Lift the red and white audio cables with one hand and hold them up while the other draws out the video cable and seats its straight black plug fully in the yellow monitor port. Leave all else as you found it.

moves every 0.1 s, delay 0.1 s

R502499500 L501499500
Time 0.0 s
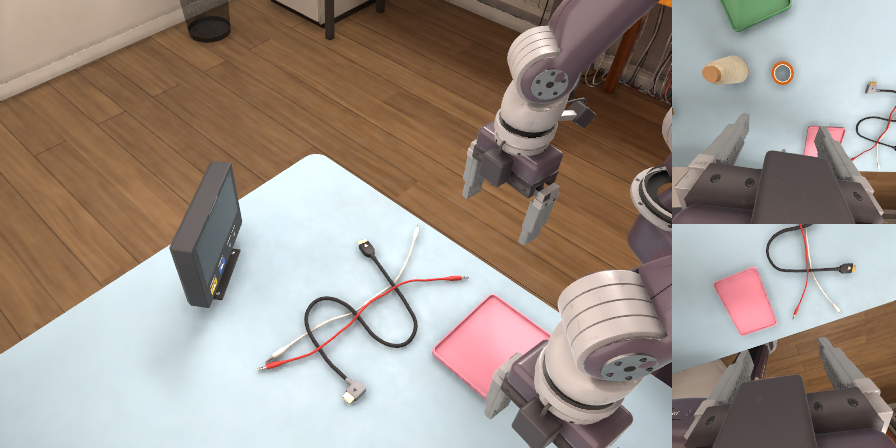C549 R558648384501600500441500581094e601537383 L552651305500600500441500581094e612559306

B500497500
B500488500
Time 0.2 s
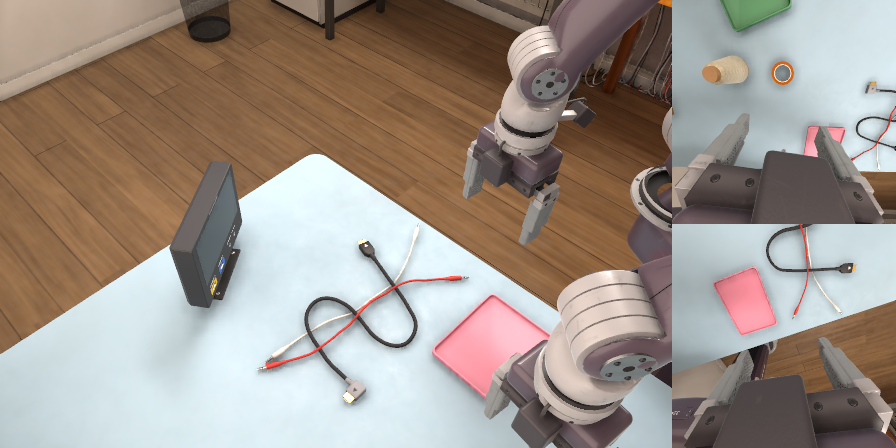C549 R558648384501600500441500581094e601537383 L552651305500600500441500581094e612560306

B500475500
B500463500
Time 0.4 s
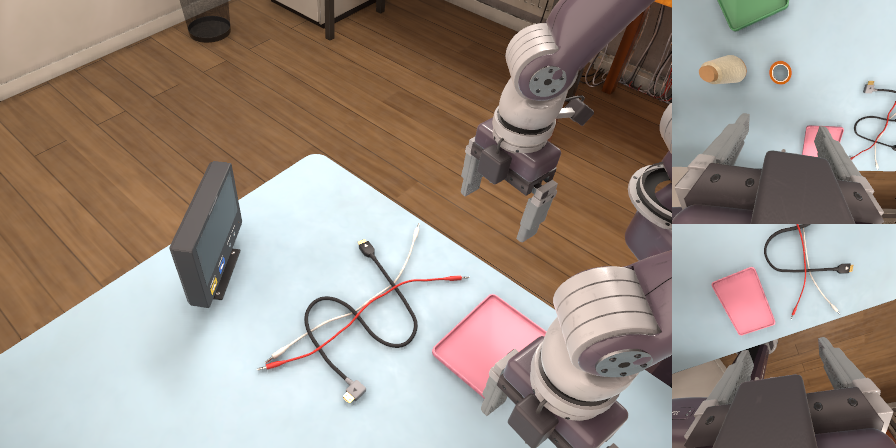C549 R557648386501600501441500581094e600537385 L550650307499600500441499581094e611560308

B500453500
B500446499
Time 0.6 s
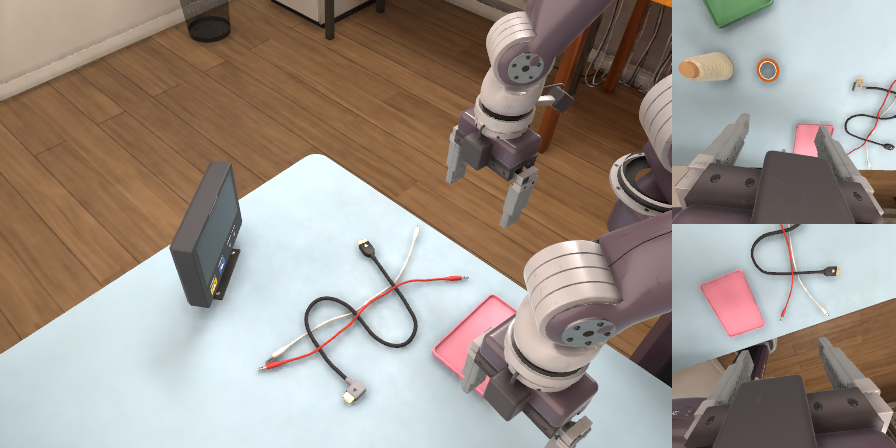C549 R551648394501600500441500581094e595537391 L545650315500600500441500581094e607560314

B500441499
B500438500
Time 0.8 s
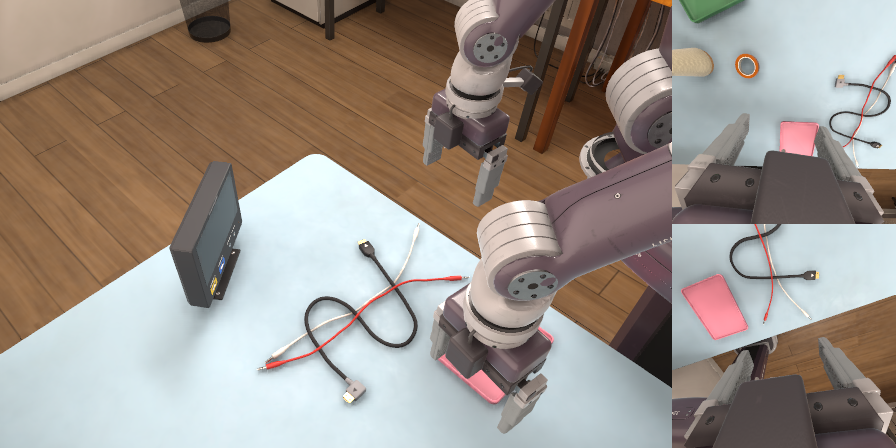C549 R544648404501600500441500581094e588537401 L537651325500600500441500581094e600560323

R501499500 L502499500 B500438500
B500441499
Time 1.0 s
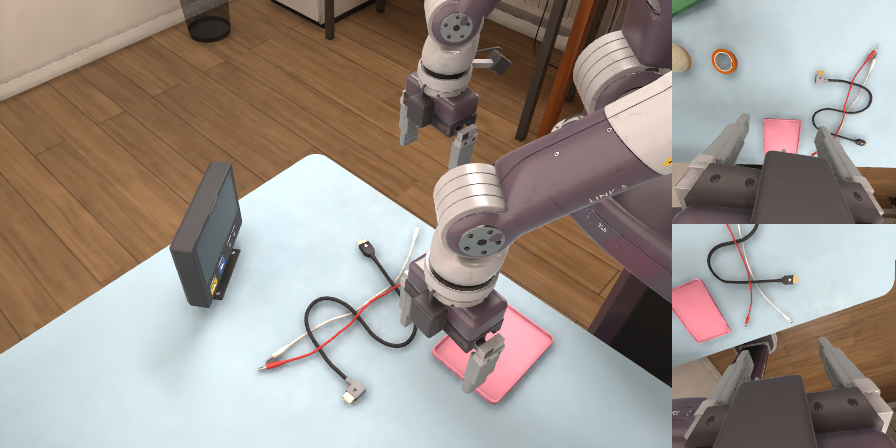C549 R536648415501600500441500581094e581537411 L529651336500600500441500581094e592560334

B500446499
B500454500
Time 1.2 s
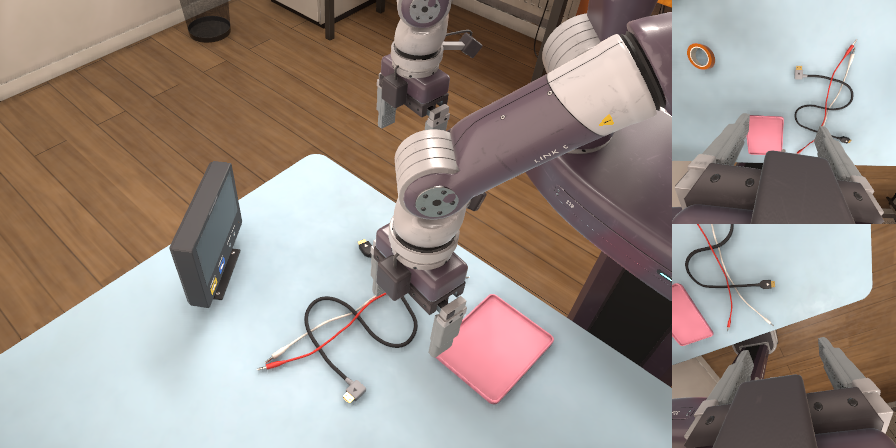C549 R528649426501600500441501581094e573537422 L522651347500600500441500581094e584559345

B500464500
B500476500
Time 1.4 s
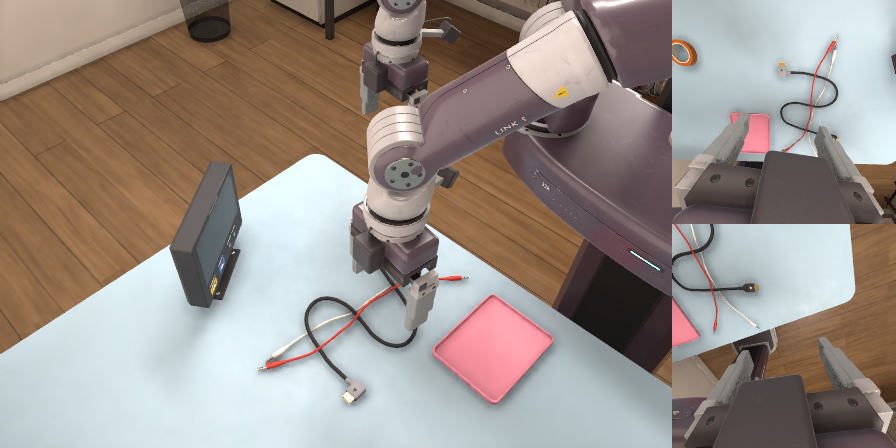C549 R522649434501600500441501581094e567536431 L516651355500600500441500581094e578559353

B500488500
hold
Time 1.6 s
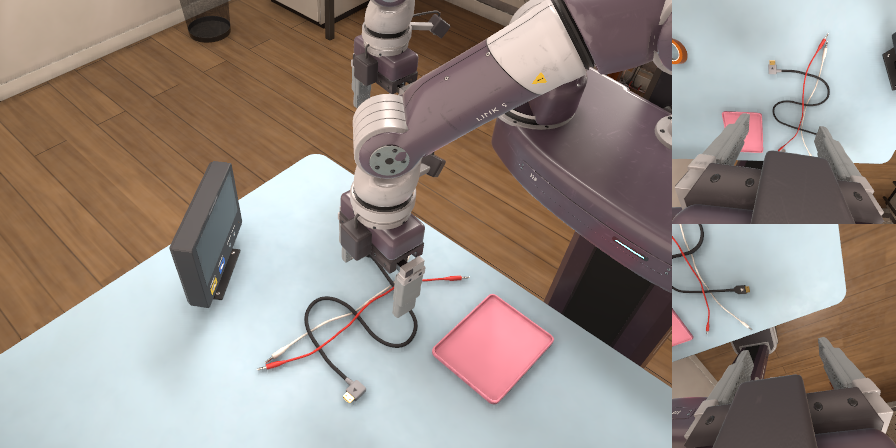C549 R520648437501600500441501581094e564536435 L514651358500600500441500581094e575559358

hold
hold
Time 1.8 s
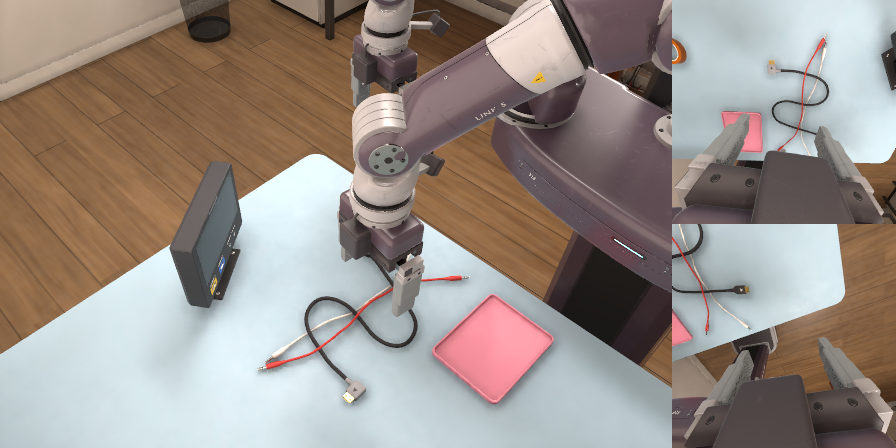C549 R520648437501600500441500581094e564536436 L514650358500600500441500581094e575559358

hold
L500505506
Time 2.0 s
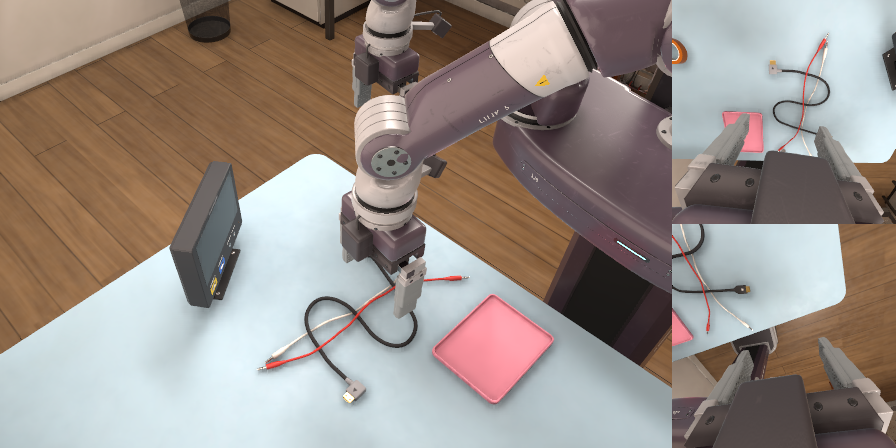C549 R520648437501600500441500581094e563536436 L514651358500600500441500581094e575559359

L502512511500500500469
L504522520
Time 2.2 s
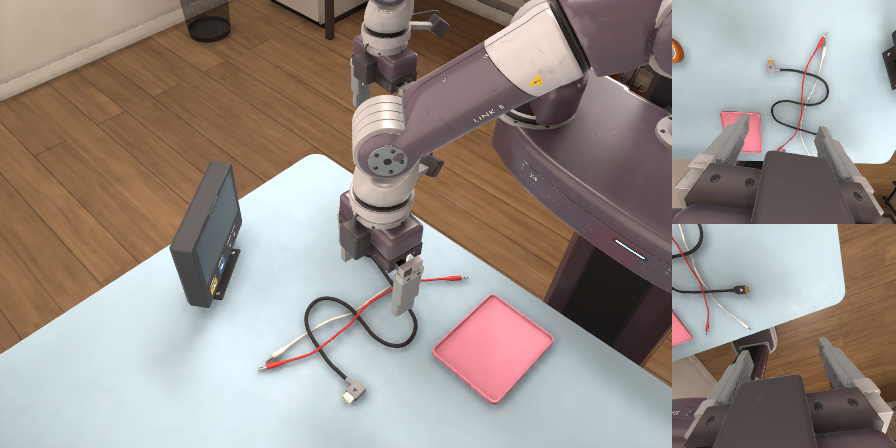C549 R520648437501600500441501581094e563537436 L514652359500600500441500581092e574560359

L504532528500499500460
L504541534
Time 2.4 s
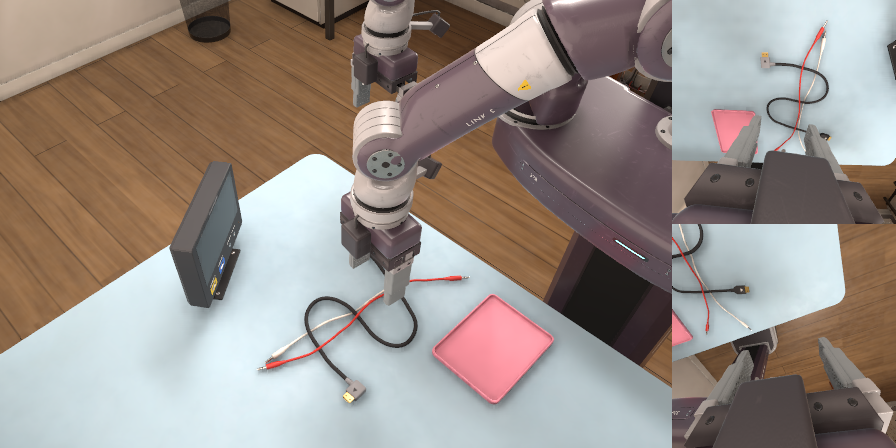C549 R520648437501600500441500581094e563537436 L514658364500600500441500581048e573562361

L504544534
L503540527
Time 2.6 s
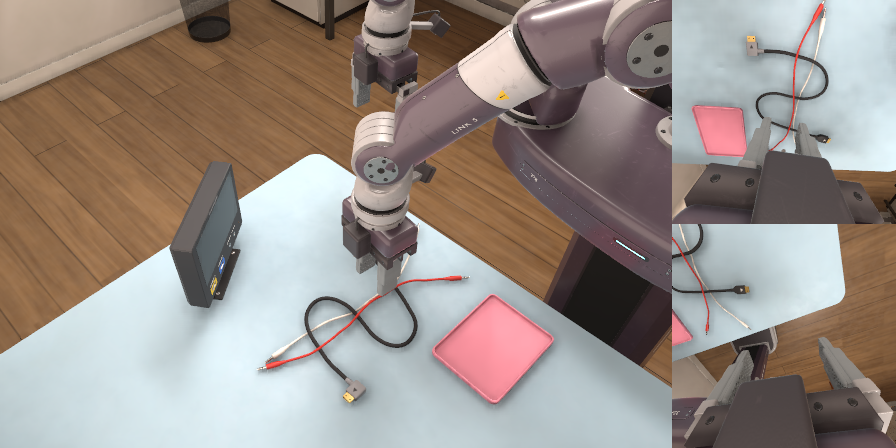C549 R520648437501600500441500581094e563537436 L515668372501600499440501580036e570566365

L503533519
L503522511
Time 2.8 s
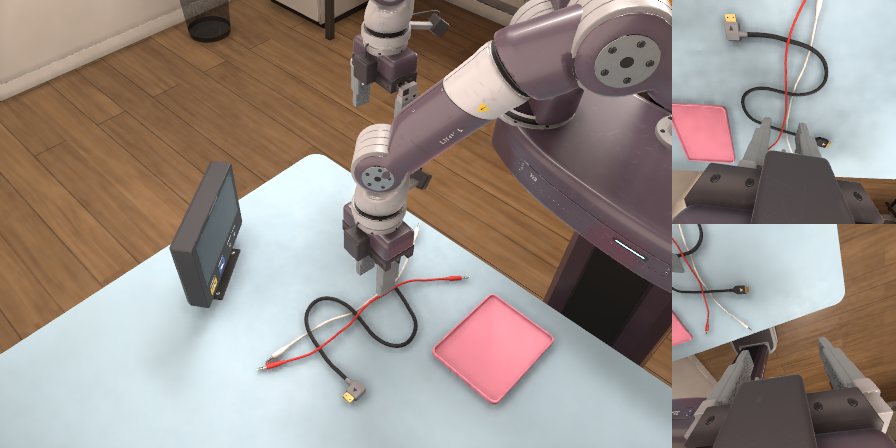C549 R520648437501600500441501581094e563537436 L515676377501600499440501580036e567572369

L502513506
L501506502
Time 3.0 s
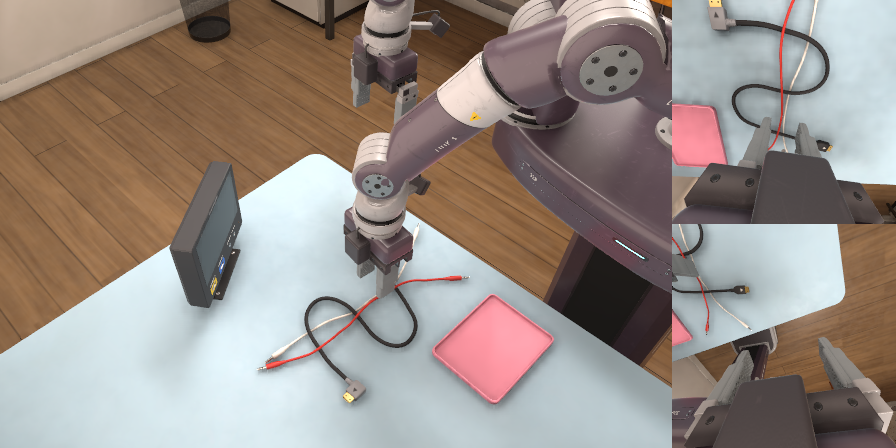C549 R520648437501600500441500581094e563536436 L515680379501600500440501580036e565575371

hold
hold
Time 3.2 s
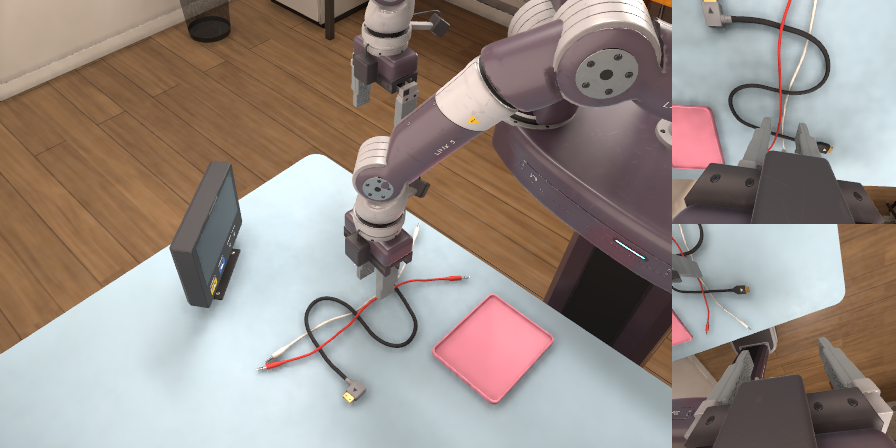C549 R520648437501600500441501581094e563536436 L515682380500600500440500580036e565576371

L502499500
L501501499500499500492
L497508494500497500500
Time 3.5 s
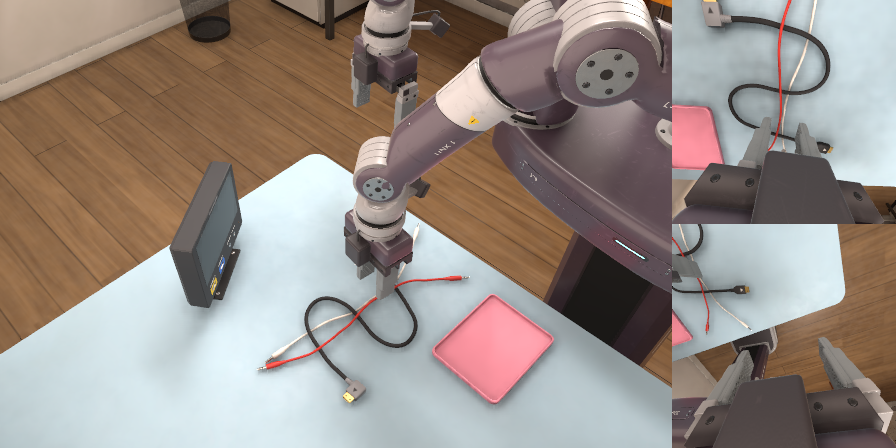C549 R520648437501600500441501581094e563536436 L515682380500600500440500580036e565576371

L493515489500496500500
L494519491500496501500
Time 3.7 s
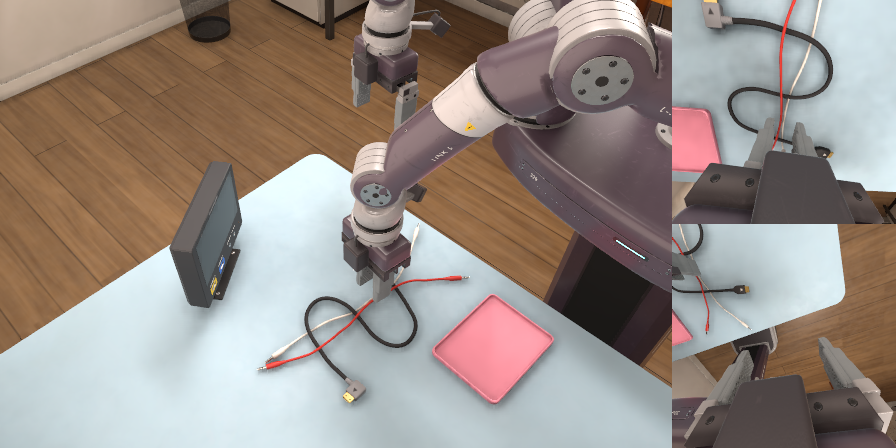C549 R520648437501600500441501581094e563536436 L514684378501600500438501579028e564578371

L498520495
L500514498
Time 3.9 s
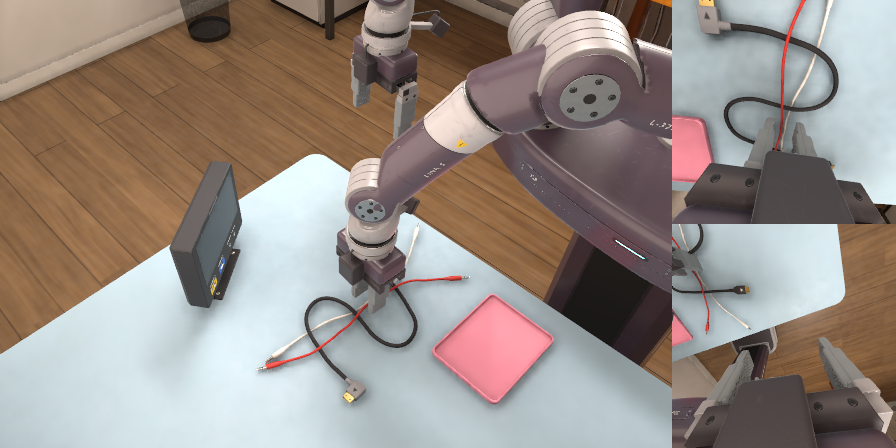C549 R520648437501600500441501581094e563536436 L513689376500600500436500577028e562581370

L501507499
L501503500500500500500
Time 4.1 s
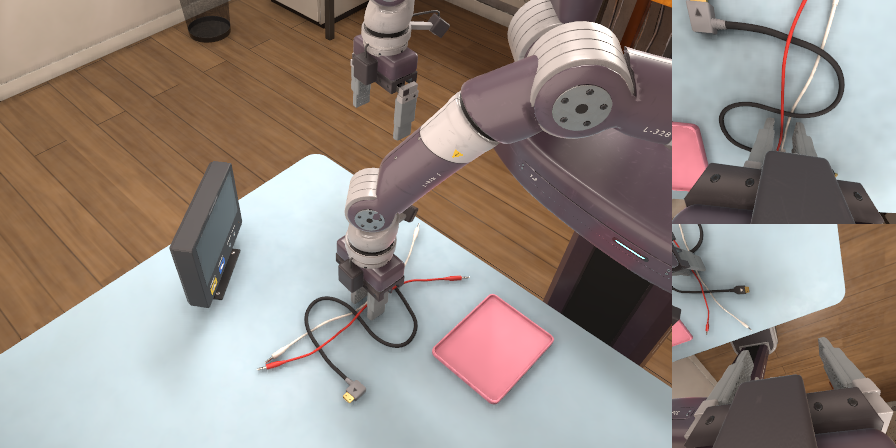C549 R520648437501600500441501581094e563536436 L513691376500600500436500577028e561584370

hold
hold
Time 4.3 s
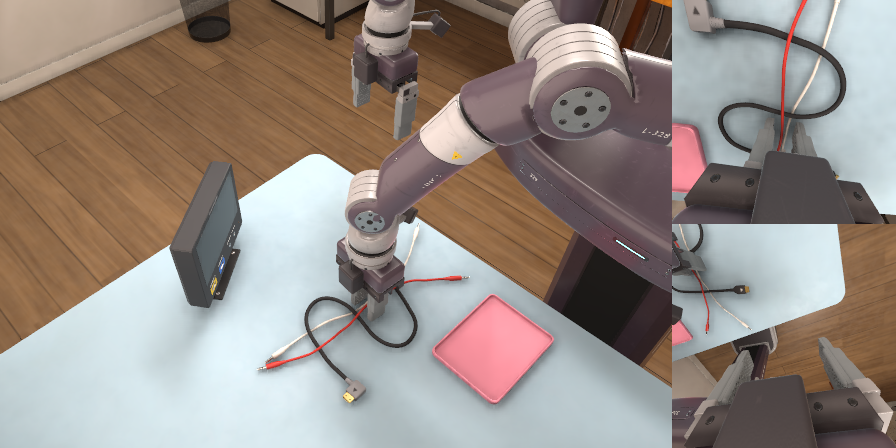C549 R520648437501600500441500581094e563536436 L513692376500600500436500577028e561585370

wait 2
L501500500500500500472
hold
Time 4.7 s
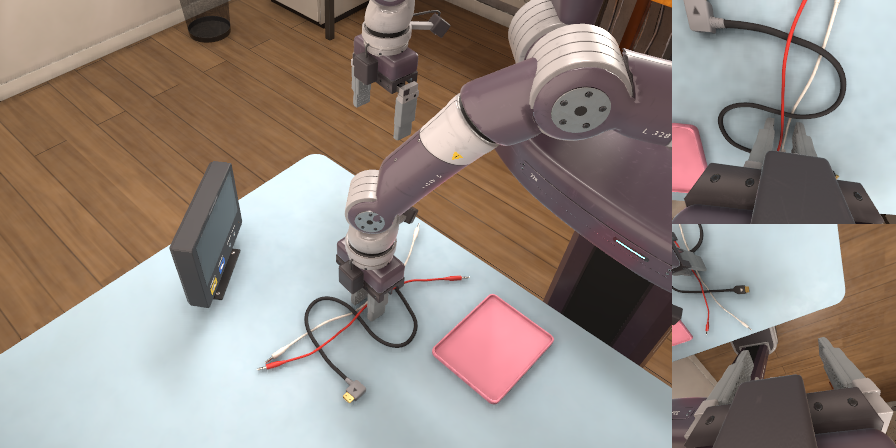C549 R520648437501600500441501581094e563537436 L513692376500600500436500577028e561585370

hold
hold
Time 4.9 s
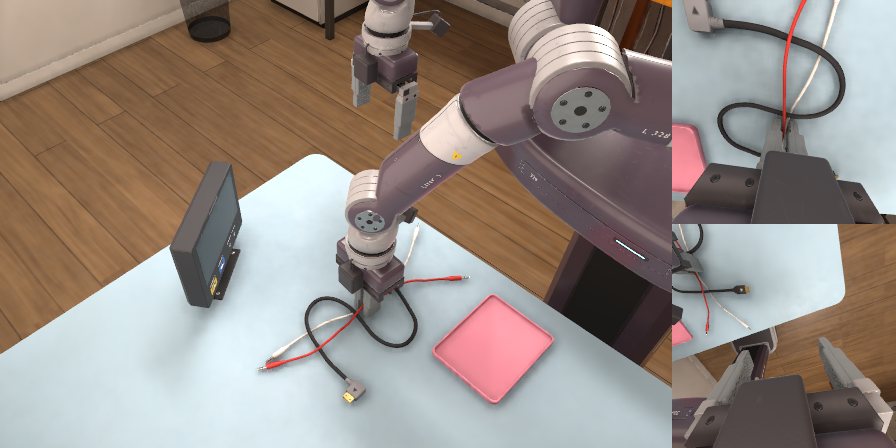C549 R520648437501600500441501581094e563537436 L513692376500600500436500577003e561585370

hold
hold
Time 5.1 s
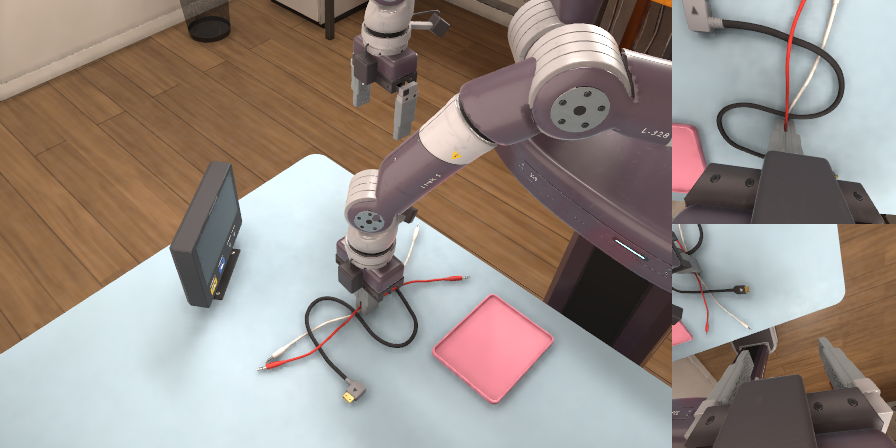C549 R520648437501600500441501581094e563537436 L513692376500600500436500577003e561585370

hold
R500501497500505501500 L501498499
